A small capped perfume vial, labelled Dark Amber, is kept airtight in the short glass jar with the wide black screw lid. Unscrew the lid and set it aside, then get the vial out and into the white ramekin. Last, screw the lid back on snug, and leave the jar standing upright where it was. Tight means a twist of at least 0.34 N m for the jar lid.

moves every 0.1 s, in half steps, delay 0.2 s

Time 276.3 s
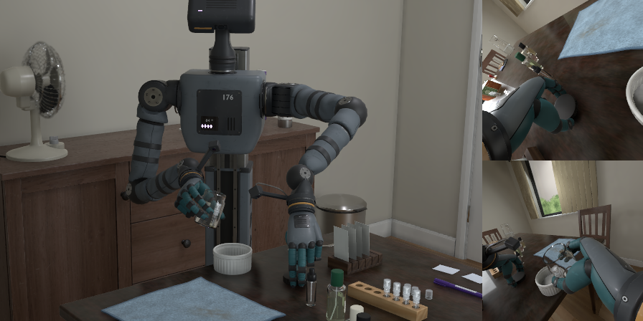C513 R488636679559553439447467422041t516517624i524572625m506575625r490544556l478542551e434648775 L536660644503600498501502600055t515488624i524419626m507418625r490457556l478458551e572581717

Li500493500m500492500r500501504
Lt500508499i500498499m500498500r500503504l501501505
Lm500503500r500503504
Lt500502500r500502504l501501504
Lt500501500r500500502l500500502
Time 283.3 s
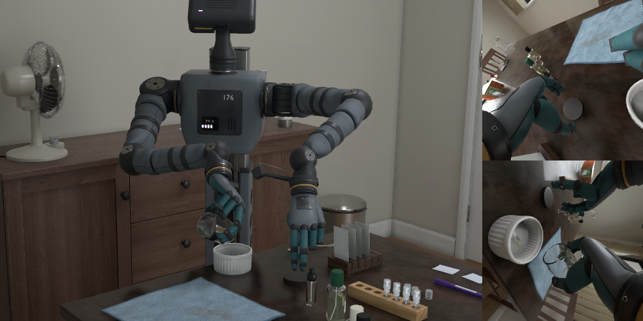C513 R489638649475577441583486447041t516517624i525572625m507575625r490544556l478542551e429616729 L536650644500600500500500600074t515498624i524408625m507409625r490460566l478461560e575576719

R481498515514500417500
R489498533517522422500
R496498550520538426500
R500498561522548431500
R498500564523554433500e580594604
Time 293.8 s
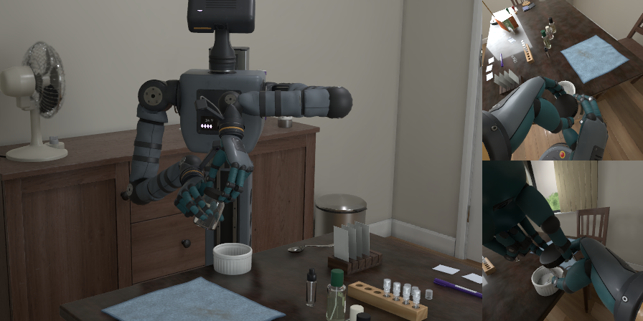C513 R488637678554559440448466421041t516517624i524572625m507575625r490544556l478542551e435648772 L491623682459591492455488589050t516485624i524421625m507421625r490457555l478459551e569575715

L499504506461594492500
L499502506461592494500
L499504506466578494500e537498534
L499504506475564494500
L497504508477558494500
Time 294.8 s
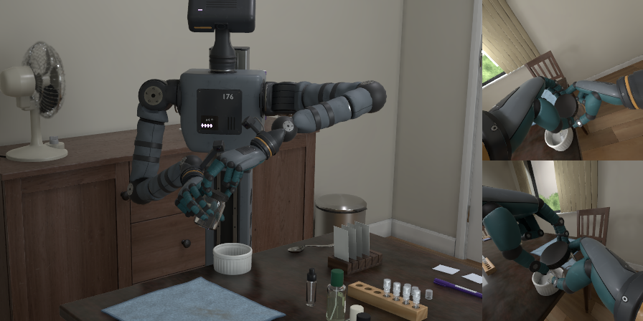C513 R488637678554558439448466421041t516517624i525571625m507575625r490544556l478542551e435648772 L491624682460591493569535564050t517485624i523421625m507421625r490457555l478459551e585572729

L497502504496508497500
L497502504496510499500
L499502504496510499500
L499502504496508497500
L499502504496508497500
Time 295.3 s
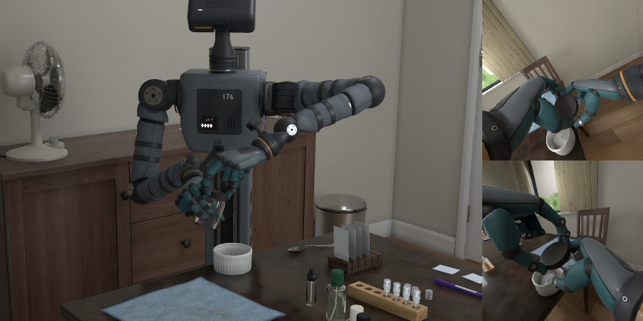C513 R488637678554559439448466421041t515517624i525571625m507575625r490544556l478542551e435648772 L492624682460591493574537556050t517485624i523421625m507421625r490457555l478459551e585569728

L497502506496510499500t501462488m499518496
L497502506496510499500
L499502504496508499500
Rt500536489 L499502504496508499500
L499502504496510497500
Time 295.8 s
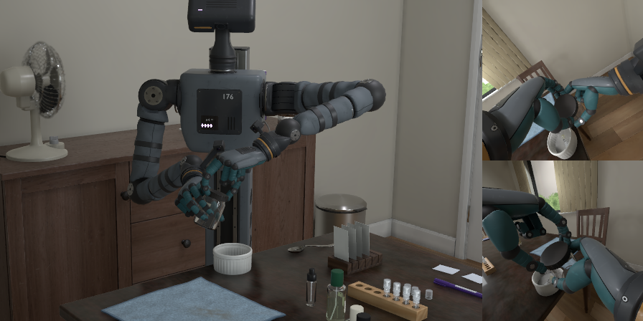C513 R488637678553559439448466421041t515517624i525571625m507575625r490544556l478542551e435648772 L491624682460592493579538549050t517485624i523420625m506420625r490457555l478459551e585573728

R497498504500500500500 L497502504496510497500t500463489m500519495
L497502504496510499500
L499500504498510500500
L499500504498508500500
L499500504496508499500
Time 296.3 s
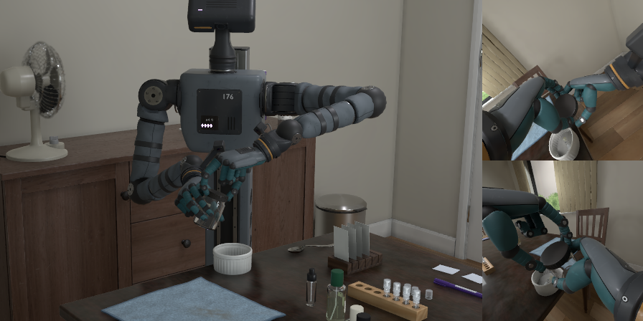C513 R488637678553559439448466422041t516517624i525571625m507575625r490544556l478542551e435648772 L491624682460592493583539541050t516485624i523420625m506420625r490457555l478459551e586578728

L500500502496510499500e500524498
L500502502490524496500
L500502502479546494500
L498500502473562493500
L498502502469576493500
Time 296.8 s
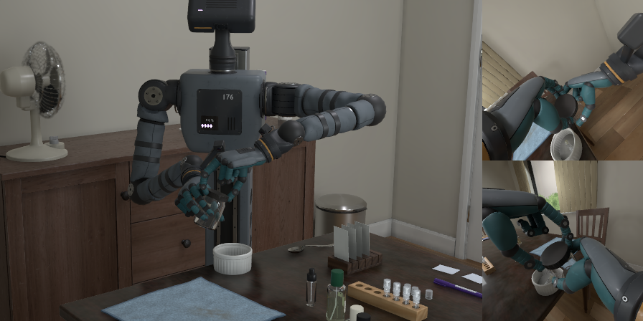C513 R488637678553559439448466422041t516517624i525571625m507575625r490544556l478542551e435648772 L492624682461592493589539524050t515485624i523420625m506420625r490457555l478459551e585584727

L498502502463588492500
L498500502461592494500
L498500502459594491500e419490450
L497500504459594491500
L497500504461592492500
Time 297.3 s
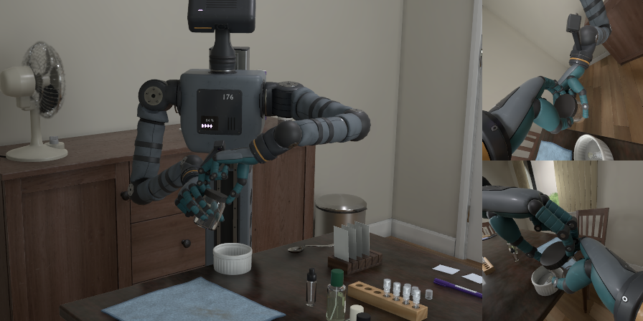C513 R488637678553560439448466422041t516517624i525571625m507575625r490544556l478542551e435648772 L491624682462592492573524437050t514484624i523420625m506420625r490457555l478459551e569588715

Rt501536489 L497500504461592492500e418470470
L499500504461592492500
L499500504465584490500
L500502502469572491500e451476492
L500500502475558494500
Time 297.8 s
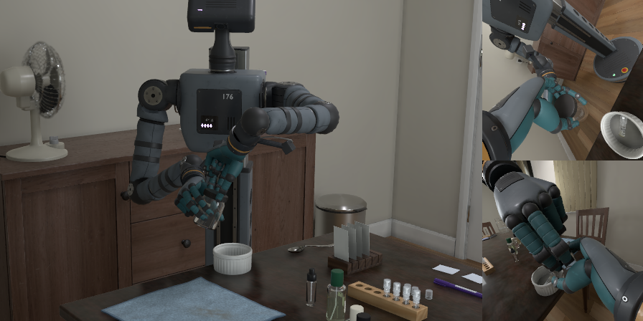C513 R488637678553559439448466422041t516517624i525571625m507575625r490544556l478542551e435648772 L491624682462592490507492401050t514485624i523420625m506420625r490457555l478459551e549581708

R500496502 L500500502478550496500
L500500502482542497500
L499500504485532495500
L499502504488524496500
L500502502492520499500
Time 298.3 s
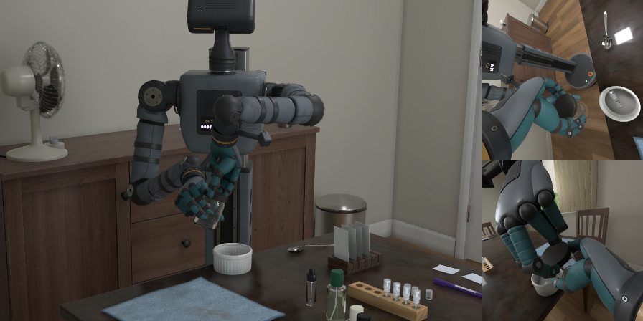C513 R488637678553559439448466422041t516517624i525571625m507575625r490544556l478542551e435648772 L491624681461592490459473413050t514485624i523420625m506420625r490457555l478459551e544577708

L500500502494512499500
hold
hold
L500502502494512501500
L500504502490524500500
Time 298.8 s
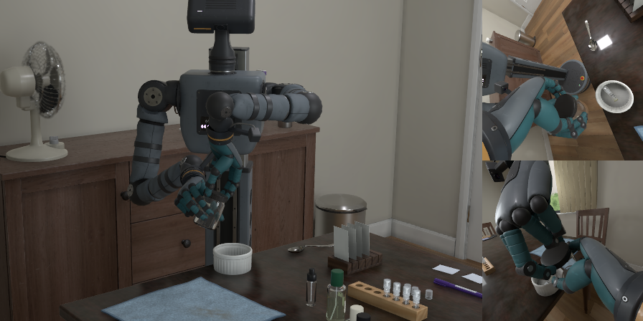C513 R488637678553559439448466422041t516517624i525571625m507575625r490544556l478542551e435648772 L491624682462592490448469420050t514485624i523421625m506420625r490457555l478459551e544577708

L499502504488530498500e494490499
L497502504486530498500
L498502502488526498500
L500502502490522498500t504463489
L500502502490518500500
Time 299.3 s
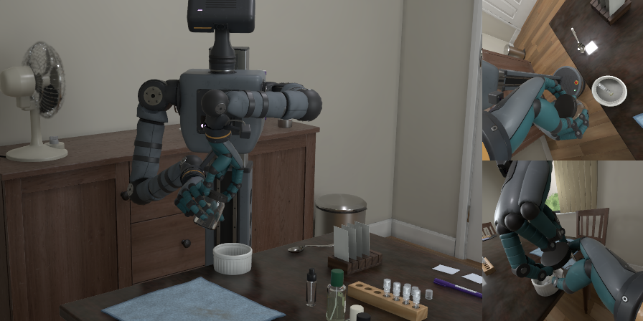C513 R488637678553559439448465422041t516517624i525571625m507575625r490544556l478542551e435648772 L491624682461592490430463439050t514485624i523421625m506420625r490457555l478459551e543575708

L500502502492514501500e500512498
hold
hold
hold
R499496504504490499500 Lt499462488m501518495
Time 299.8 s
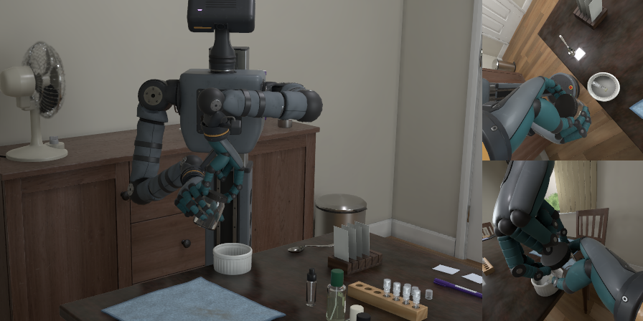C513 R488637678553559439448465422041t516517624i525571625m507575625r490544556l478542551e435648772 L491624682461591490424462448050t517485624i523421625m505421625r490457555l478459551e544576708

R499496504508482499500
R500496502510478500500
R500496502510478500500
R499496504508480501500
R499496504508484501500
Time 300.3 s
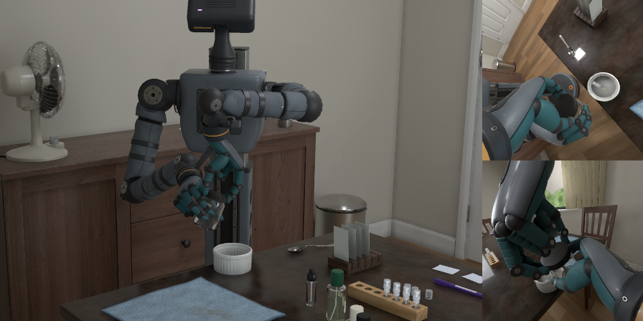C513 R488637678559563449458469415041t516517624i525571625m507575625r490544556l478542551e428645767 L491624682461591490424462448050t517485624i523421625m506421625r490457555l478459551e544576708

R499496504506490499500 Lt497462489
hold
hold
R499496504504490499500 Lt495462489m501517496
R500496502508482499500
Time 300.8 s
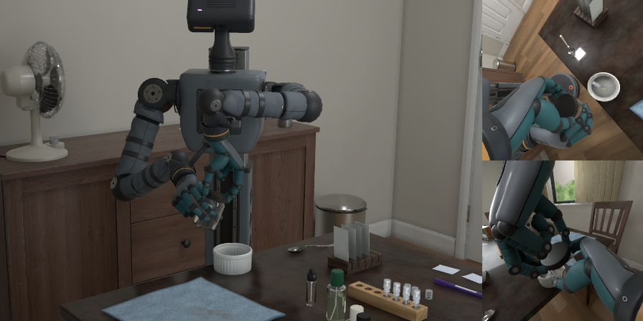C513 R488637678562565456465472410041t516517624i525571625m507575625r490544556l478542551e424643765 L491624682461592490424462447050t518486624i522421625m506422625r490457555l478459551e544576708

R500496502508478499500
R500496502508480499500 Lt494461488i500519497
R499496504508484499500
R501496504506486499500
R501496504504490499500 Lt493461488
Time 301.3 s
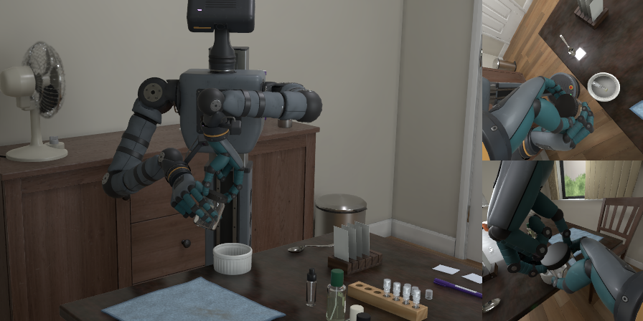C513 R488637679567568469479478405041t517517624i525571625m507575624r490544555l478542550e418639760 L491624682461592490424462447050t518486624i523421625m506422625r490457555l478459551e544576708

R499496504504494499500
hold
Lt492461488
hold
R502498502504488499500
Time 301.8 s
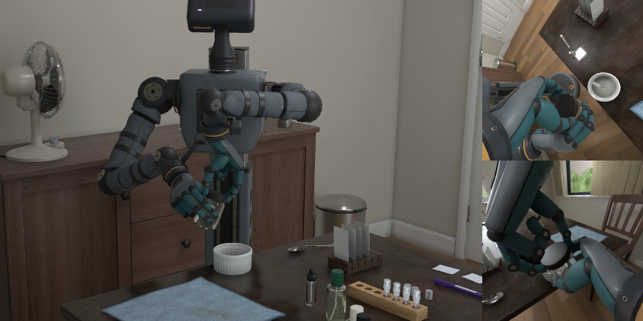C513 R488637679567569472482479404041t517517624i525571625m507575624r490544555l478542550e416638759 L491624682461592490424462447050t518486624i523421625m506422625r490457555l478459551e544576708

R502498502508482499500 Lt491461488
R499496504510482502500
R499496504508484501500
R502496502506488499500
Lt490461488
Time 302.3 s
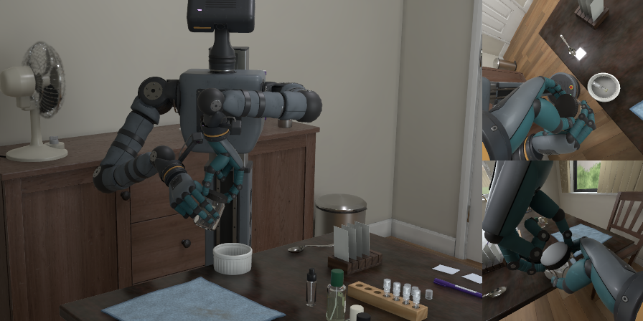C513 R489637679568571481492482402041t517517624i525572625m507575624r490544555l478542550e413634756 L491624681461592490425462446050t518486624i523421625m506422625r490457555l478459551e544576708

R501496504
hold
hold
hold
R501496504 Lt489461487
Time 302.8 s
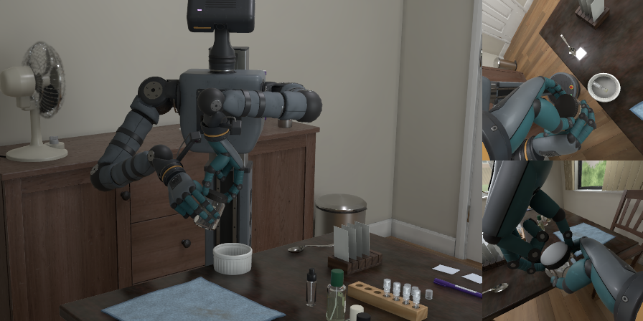C513 R489637679569570483492483402041t518517624i525572625m507575624r490544555l478542550e412633756 L491624681461592490425462446050t517486624i523421625m506422625r490457555l478459551e544576708

R503494505
hold
hold
hold
Rt498519496i499494499m499491497
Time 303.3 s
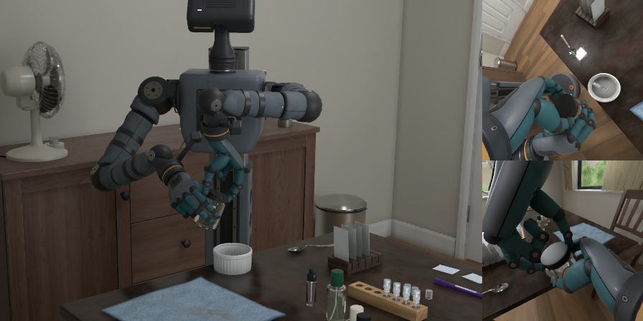C513 R489637679569570482492483402041t518517624i525572625m507575624r490544555l478542550e413634756 L491624682461592490425462446050t517486624i523421625m506422625r490457555l478459551e544576708

Rt501500500i500499500m500499500
R501496504t500499500i500501500m500501500
Rt500499500i500502500m500501500
Ri500503500m500501500r500500499 Lt505465490m500522494
Rt500499500i500503500m500501500 Lt509466492
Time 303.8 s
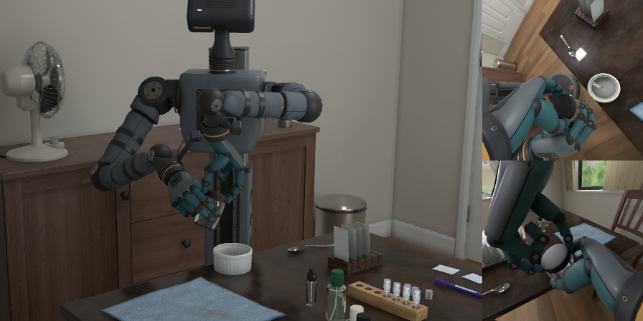C513 R489636680570570483493483402047t518513624i525572625m507577625r490544555l478542551e412633755 L491625681462592490424462447048t502483623i525422625m508418626r490457555l478459551e544576708

Rt499496499i500509500m500507500r500499502l500499503 Lt511466492m498523494
Rt498496499i499508500r500497507 Lt512466491
Rt498498500m500504501r500496508l501498506 Lt512465491
Rt498501501m500499501r500498509l501499503 Lt512464491
R497504504t499497500i500506500m500503500r500500508
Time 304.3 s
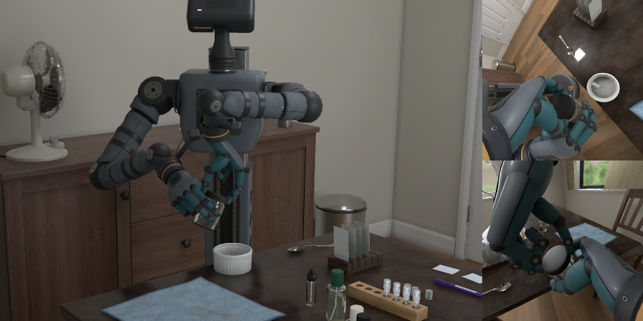C513 R489636680570570485494484401060t516509624i524582625m507584625r490541561l478540554e412633755 L491625681461592489424462448049t506484623i526422625m508418626r490457555l478459551e544576708

R493502505t500492500i500510500m500508500r500500507l500500502
R485500506t500492500r500500506 Lt507463489i496519496
R477494506
R465486506m499502500l500500502e466482507 L504498501502494500500
R454480509t500497500i500503500m499504500r500500499e458474511 L511498496508482501500t507462489m498520494
